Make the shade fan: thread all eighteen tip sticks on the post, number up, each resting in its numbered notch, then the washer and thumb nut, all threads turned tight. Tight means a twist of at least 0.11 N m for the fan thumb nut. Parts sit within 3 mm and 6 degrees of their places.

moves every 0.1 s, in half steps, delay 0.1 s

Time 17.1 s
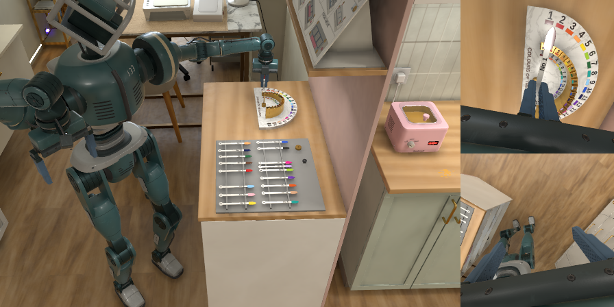C543 R408671425501600500431500427110e337633441 L543769656500600500600500493007e469715642

hold
hold
hold
L502506500
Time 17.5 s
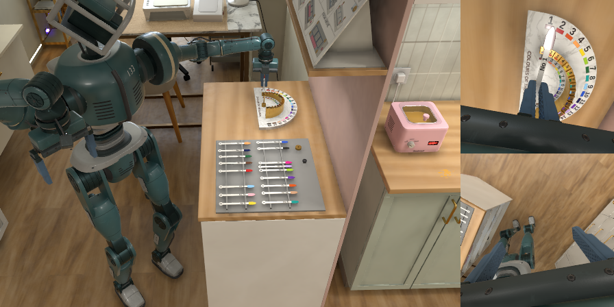C543 R408671425501600500431500427110e337633441 L543769657500600500600500494007e469716642

L502514500
L502514500
L502512500502502498500
hold
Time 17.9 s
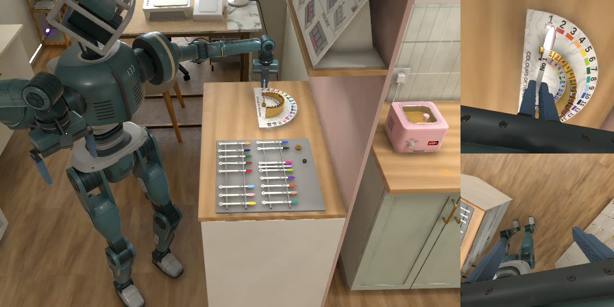C543 R408671425500600500431500427110e337633441 L544771657500600500600500494007e470716641

L500502500500500500500
hold
hold
L500502500
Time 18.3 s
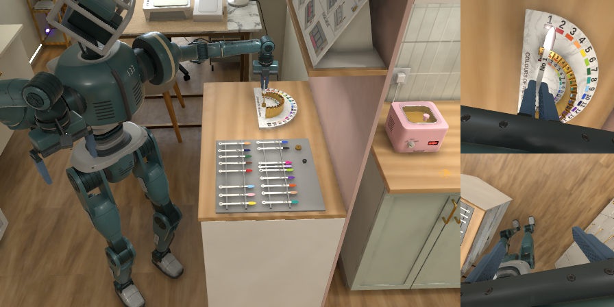C543 R408671425500600500431500427110e337633441 L544772657500600501600500493007e470716641

L500504500
L500506500
L500508500
L500512500
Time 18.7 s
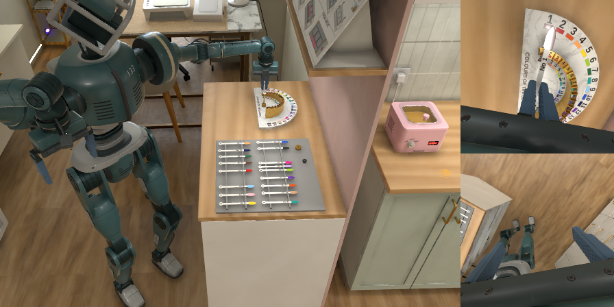C543 R408671425501600500431500427110e337633441 L544773657500600501600500493007e470717641

L500516500
L500520500
L500522498
L500526500
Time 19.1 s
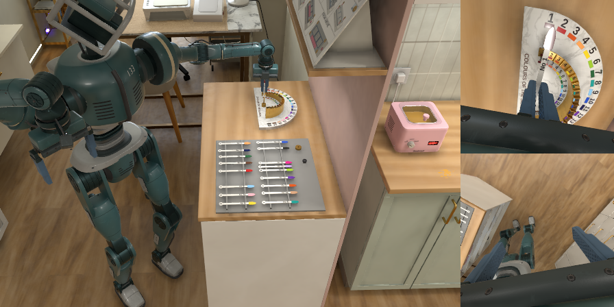C543 R408671425501600500431500427110e337633441 L544778657500600501600500493007e470718640

L502526500
L500526500
L500524500e502500498
L500522500
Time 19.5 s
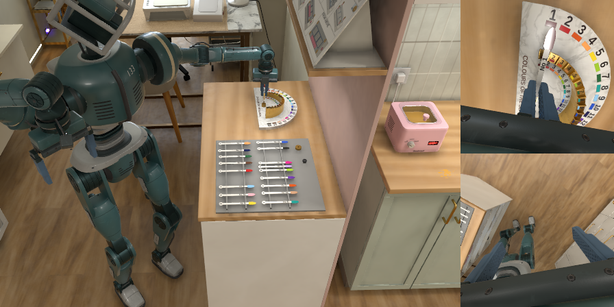C543 R408671425501600500431500427110e337633441 L544783657500600501600500493007e471719639

L500518500
L500516500
L500512500
hold
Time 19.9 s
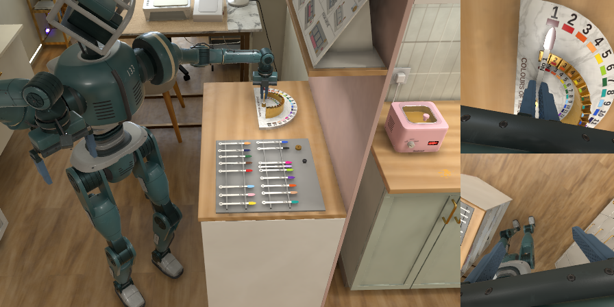C543 R408671425501600500431500427110e337633441 L544787657500600501600500493007e471720638

L500504500500500500510
L500502500500500500507
hold
hold
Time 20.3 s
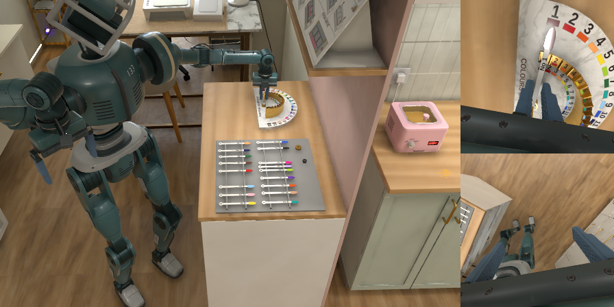C543 R408671425501600500431500427110e337633441 L544787657500600501600500493014e472720638

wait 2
L500482498500500500516
L500462496
L497438488500504500500
L490424477500510500500
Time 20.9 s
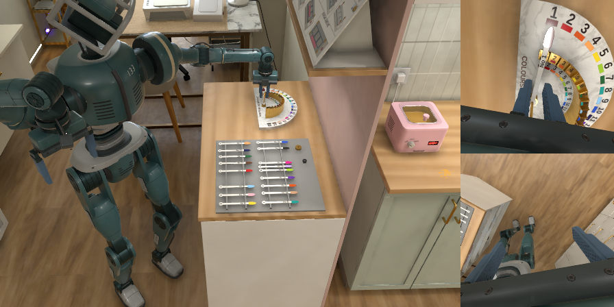C543 R408671425500600500431500427110e337633441 L544782656500600501600500493028e470718640

L483426454500518500500
L475442431500526500500
L469468414500532500500
L466492404500536502500e473506505
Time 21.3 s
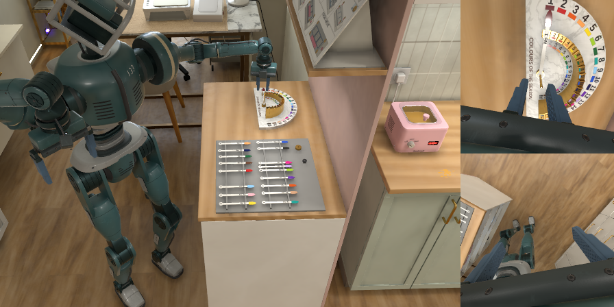C543 R408671425500600500431500427110e337633441 L539767644501600501597499477030e463718643

L464502402500536502500e479504504
L464502400498536502500e484506502
L464502400498536502500
L464502398498538502500
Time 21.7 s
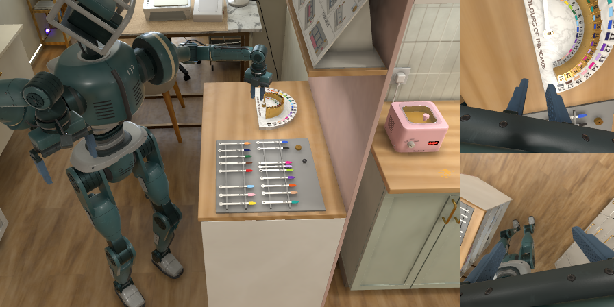C543 R408671425500600500431500427110e337633441 L532767622501600501588500452030e459719643

L464502398498538500500
L466500400498536500500
L466500400500536500500e526492497
L466500400500538500500e537486494
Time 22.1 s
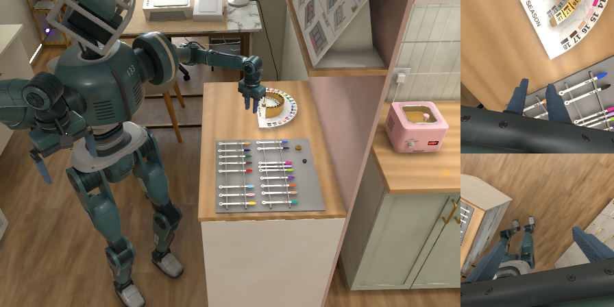C543 R408671425500600500431500427110e337633441 L524767600501600501571500429030e463719642

L464502400498538502500e545486491
L466504398498536502500e558482484
L466506398498536500500e569476477
L466510400498536500500
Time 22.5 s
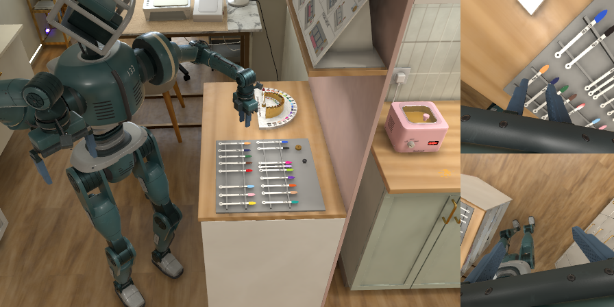C543 R408671425500600500431500427110e337633441 L516768578501600501548500412030e475715639

L471514413498532500500
L475516425498528500500
L477518429500526502500e545522454
L474528423500528502500e522574438
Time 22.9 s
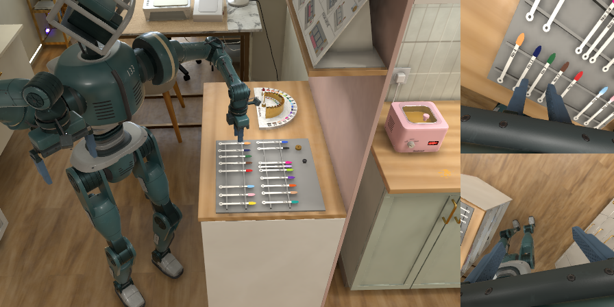C543 R408671425500600500431500427110e337633441 L509771561501600501526501404030e489712631

L471538415498530500500e515584429
L474548423498528500500
L480552438498522500500
L486546462500514500500
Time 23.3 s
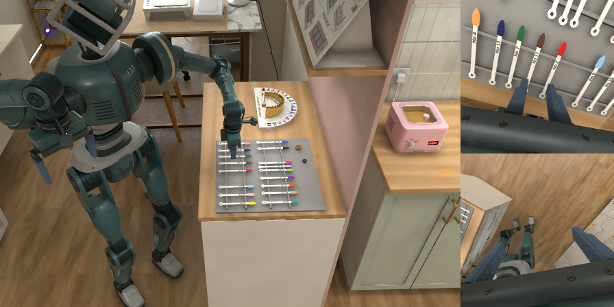C543 R408671425500600500431500427110e337633441 L504780544500600500506500400030e491729616

L493534485500506500500
L498520496
hold
hold
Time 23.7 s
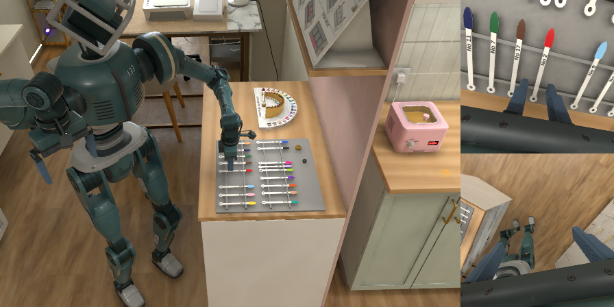C543 R408671425501600500431500427110e337633441 L503786540500600500501500400030e490732614

hold
hold
L500508500500500500490
L500516498
L500520498
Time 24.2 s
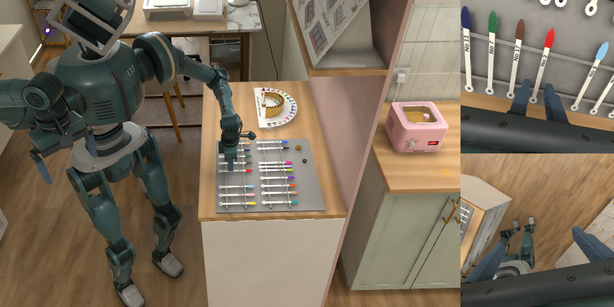C543 R408671425501600500431500427110e337633441 L503788540500600500501500400020e489733614

L500520498
L500516498
L500512500
hold
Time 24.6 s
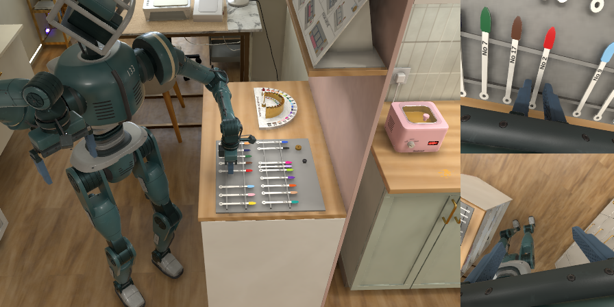C543 R408671425501600500431500427110e337633441 L503791540500600500501500400020e489734613

L500502500
L500502498500500500480
hold
L500500500
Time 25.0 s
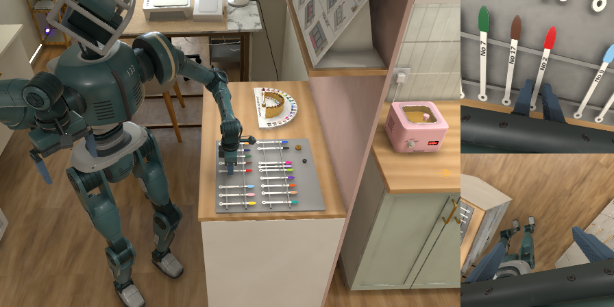C543 R408671425501600500431500427110e337633441 L503792540500600500501500400009e488734613

hold
hold
hold
L501484506
L505466513500496500500
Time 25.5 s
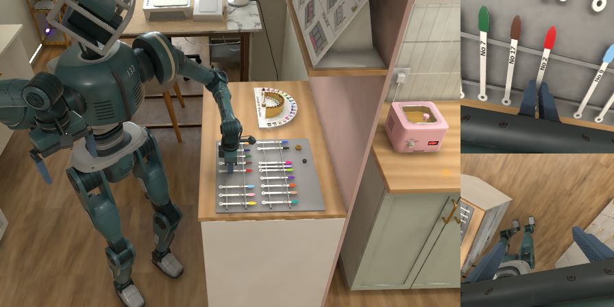C543 R408671425501600500431500427110e337633441 L503792540500600500501500400007e489733614

L513452531500490500500
L521446554500482500500
L528450575500476500500
L531458586500474500500
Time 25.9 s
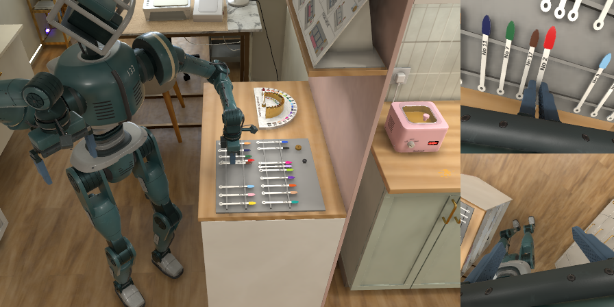C543 R408671425501600500431500427110e337633441 L506781549501600500511500401007e490721624

L527468573500476500500e508382557
L521480554500480500500e500416536
L519486548500484500500e475474532
L520486556500482500500e446524533
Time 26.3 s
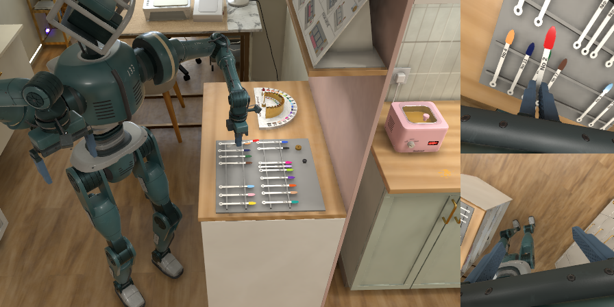C543 R408671425501600500431500427110e337633441 L511775563501600500528500404007e488704635

L528484577502476500500e424544538
L535484594502470500500e420540534
L538488600502468500500e427528529
L538490600502468500500e437520522
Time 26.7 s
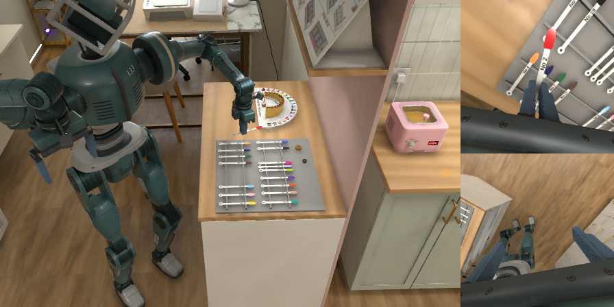C543 R408671425501600500431500427110e337633441 L518771581500600500545500411007e472712642

L536494598502468498500e450514515
L536498598502468498500e461510510
L538500598500468500500e471508507
L538500600500468500500
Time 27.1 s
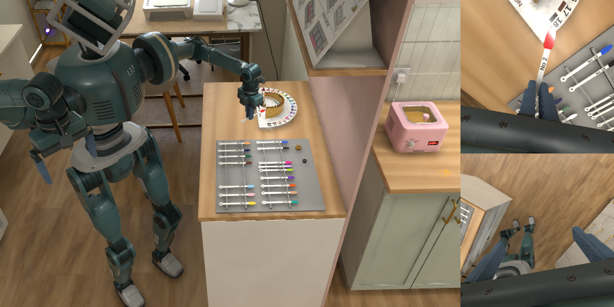C543 R408671425501600500431500427110e337633441 L526770602500600500566500424007e462715645

L536502598502468500500
L536502596502468500500
L538502596500468498500
L538502598500468498500e512492499
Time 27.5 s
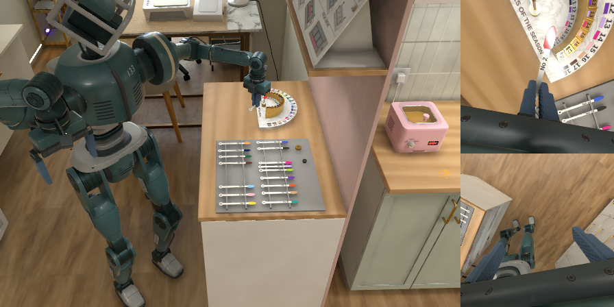C543 R408671425501600500431500427110e337633441 L534770624500600500582500443007e461716645

L538502596502468500500
L537504594502468500500
L535506586502470498500
L531506574502476498500
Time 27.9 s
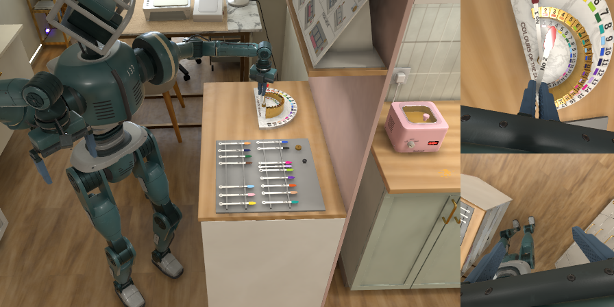C543 R408671425501600500431500427110e337633441 L541771645500600500593500464007e467713644

L523504553502484500500
L513504531502490500500
L507504515
L503502506500498498500
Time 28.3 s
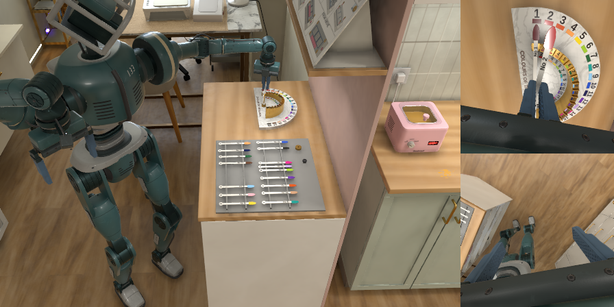C543 R408671425501600500431500427110e337633441 L545772656500600501597500475007e471712642

hold
hold
L500502498
L500504498
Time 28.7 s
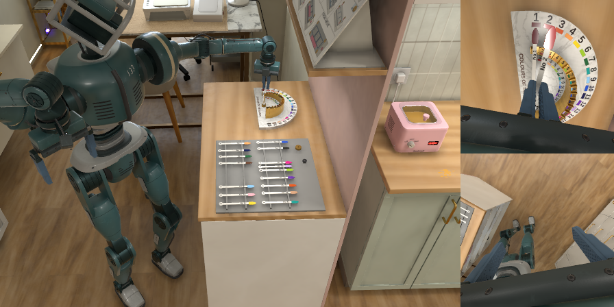C543 R408671425501600500431500427110e337633441 L546772656501600501597500476007e471712642

L500506498
L500510500
L500512500
L500514500
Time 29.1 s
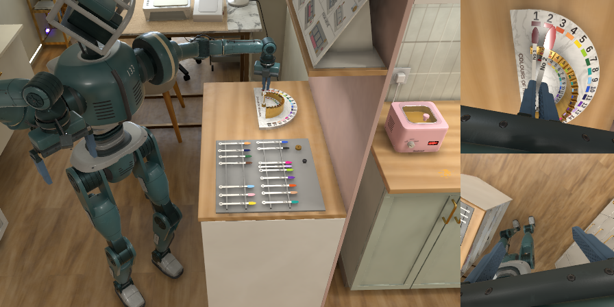C543 R408671425501600500431500427110e337633441 L546774656500600501597500476007e472713642

L500518500
L500520500
L500524500
L500526500e506500499
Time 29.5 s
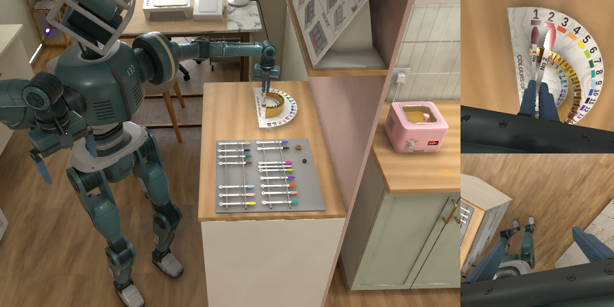C543 R408671425501600500431500427110e337633441 L546779656500600501597500476007e472714641

L500524500
L500522500
L500520498
L500518500
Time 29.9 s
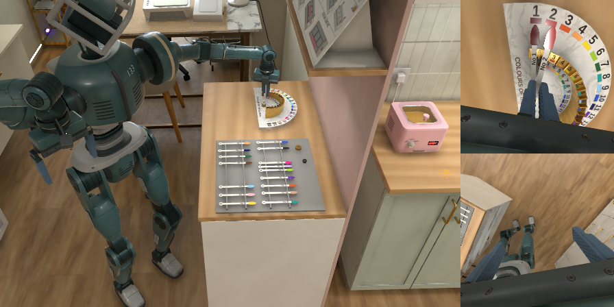C543 R408671425501600500431500427110e337633441 L546784656500600501597500476007e473715640

L500514500
L500510500
L500508500
L500504500500500500510
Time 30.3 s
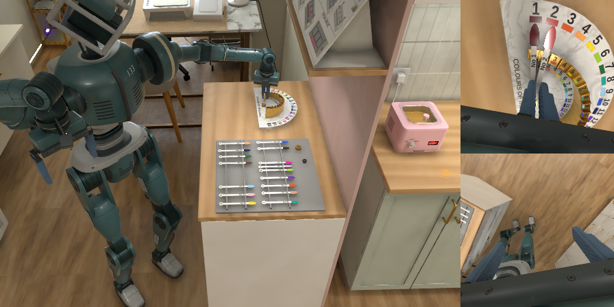C543 R408671425501600500431500427110e337633441 L546786656500600501597500476007e473716640

L500502500500500500507
hold
hold
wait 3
Le501514494
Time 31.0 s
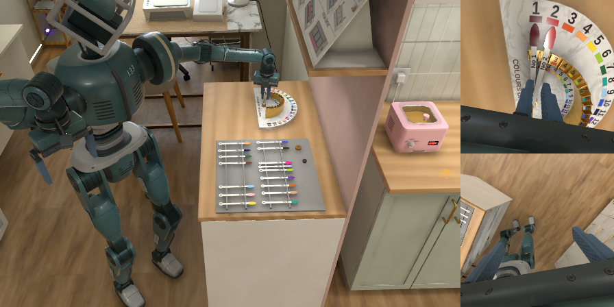C543 R408671425501600500431500427110e337633441 L546786656500600501597500476014e473716639

Le499524488
L498494498500500502516
L500476496
L501454490500502500500
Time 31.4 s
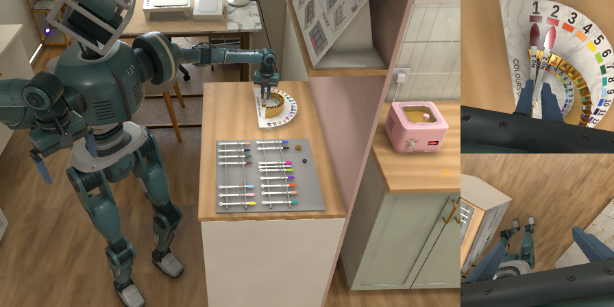C543 R409671425500600500431500427110e337633441 L545785656500600501597500476023e473718638

L498432476500508500500
L499428454500514500500
L500448424500522500500
L498472401500528500500
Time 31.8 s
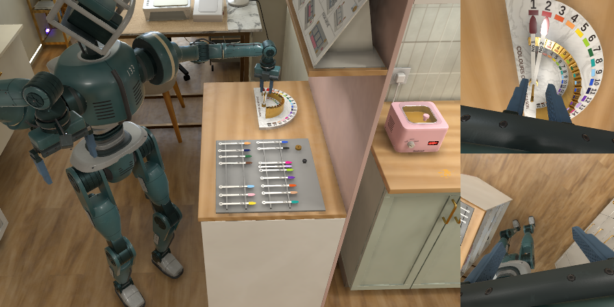C543 R408671425501600500431500427110e337633441 L546771648500600501595500468030e470716641

L497490391500530500500e502500500
L497498387500530502500e512496497
L497500387498530502500e521496492
L500500385498532500500e527494489
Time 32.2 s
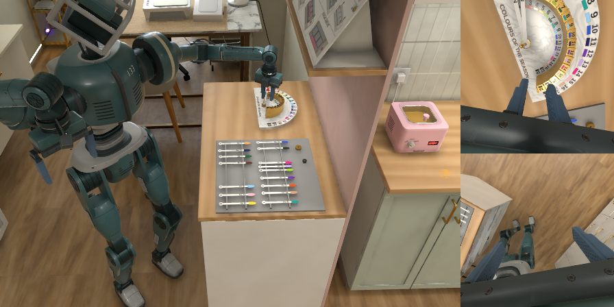C543 R408671425500600500431500427110e337633441 L545769624500600502585501448030e472716640

L499500387498532500500e536490486
L497500387498530500500e540486484
L498500385498530500500
L499500387498532500500e555482471
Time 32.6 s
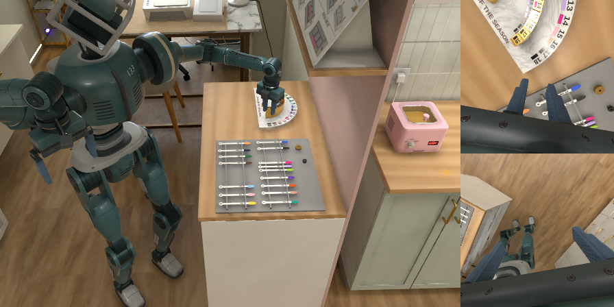C543 R408671425500600500431500427110e337633441 L544769599500600501571500429030e481713637

L500500385498532500500e560480464
L499500389498530500500e561480458
L500498400498528500500e555488453
L499500407498524500500
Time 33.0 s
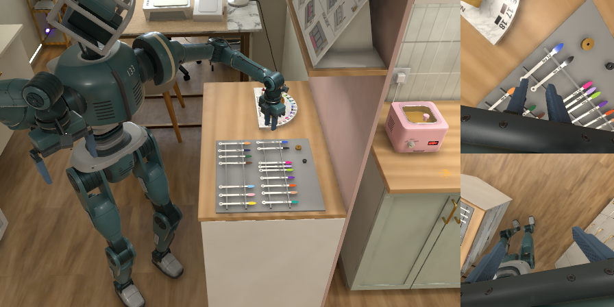C543 R408671425500600500431500427110e337633441 L544769575500600501552501415030e494709628

L500504401498526500500
L499508391498530500500
L499510387500532500500
L497516387500532500500
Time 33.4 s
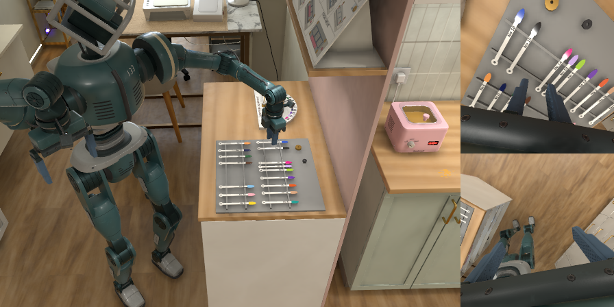C543 R408671425500600500431500427110e337633441 L544771553500600500533500406030e500721611

L497524389500530500500
L497532391498528500500
L498542405498526500500
L498550423500522500500
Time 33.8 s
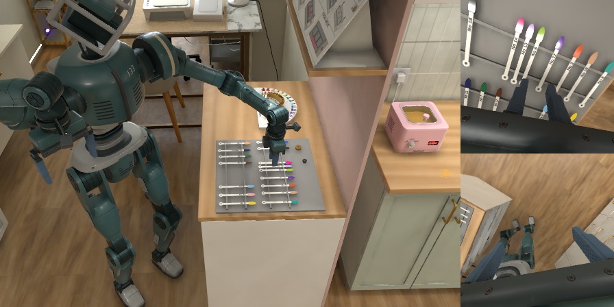C543 R408671425500600500431500427110e337633441 L543777529500600500511500401030e504729590

L499548448500514498500
L499538474498506498500
L499524492498502500500
hold
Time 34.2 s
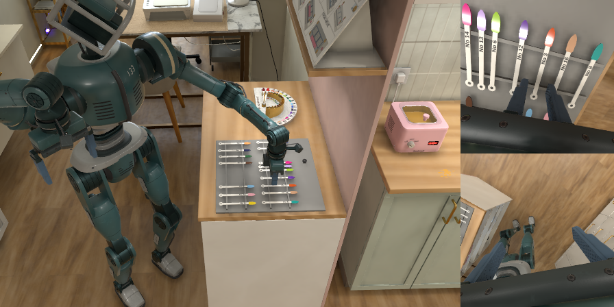C543 R408671425500600500431500427110e337633441 L543786519500600500502500400030e503732582

hold
hold
hold
L502508500500500500490
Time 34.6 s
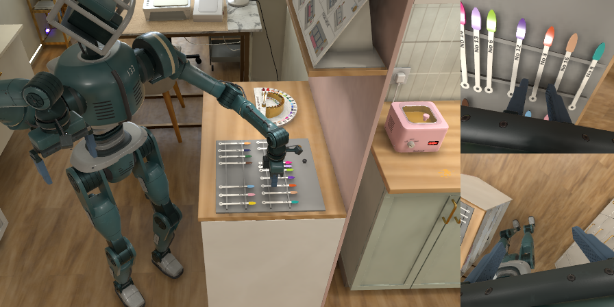C543 R408671425501600500431500427110e337633441 L543787519500600500502500400030e503732582

L502516500
L502518498500502498500
L502518498
L500516500
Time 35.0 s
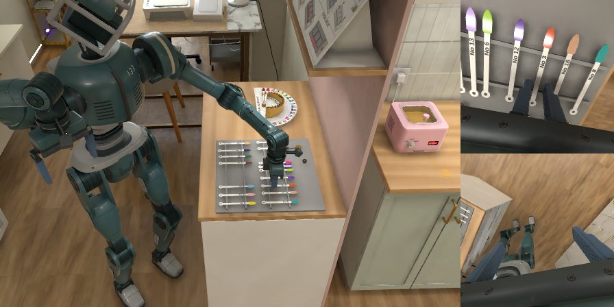C543 R408671425501600500431500427110e337633441 L544790519501600500501500400020e502732581

L500512500
L500508500
hold
hold
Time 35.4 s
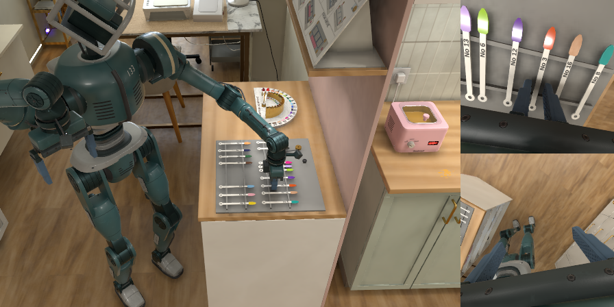C543 R408671425501600500431500427110e337633441 L544792519501600500501500400020e502733581

L500500500500500500480
hold
hold
hold
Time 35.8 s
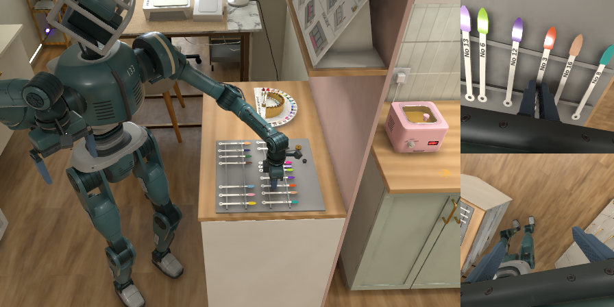C543 R408671425501600500431500427110e337633441 L544792519501600500501500400007e502733581

hold
hold
L500484504
L501466514500496500500
L503452534500490500500
